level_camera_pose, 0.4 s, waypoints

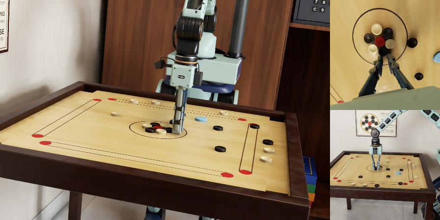R 81 406 1414, -1 100 0, 21 0 98, 18. Base. Camera 428, 3 25 97, 99 -11 0
R520601603499600500521500598018 B500500500

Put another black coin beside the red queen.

R523597604499600500520500598046
